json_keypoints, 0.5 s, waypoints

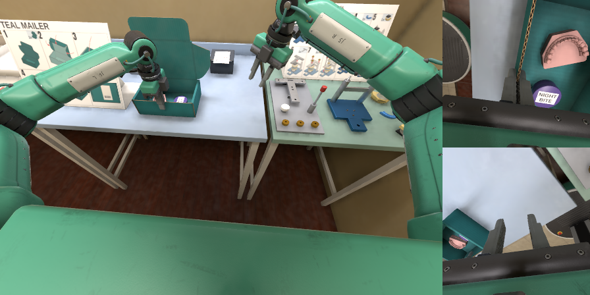R 649 -75 156, 0 25 -97, -58 -79 -21, 36. L 602 277 56, 0 0 -100, 100 0 0, 3. Base. Camera 128 7 481, 57 5 -82, 8 -100 0
{"right": {"points": [649.2, -105.0, 272.3, 665.3, -52.9, 161.8, 633.0, -96.6, 150.4]}, "left": {"points": [602.5, 276.8, 175.9, 613.2, 276.7, 55.9, 590.7, 276.8, 56.0]}, "base": [0.0, 0.0, 0.000]}

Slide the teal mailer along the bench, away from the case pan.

{"right": {"points": [648.8, -104.3, 272.1, 665.1, -53.2, 161.3, 633.0, -97.2, 150.2]}, "left": {"points": [602.6, 238.5, 175.8, 611.9, 238.3, 55.7, 591.9, 238.5, 55.9]}, "base": [0.1, -0.5, 0.000]}
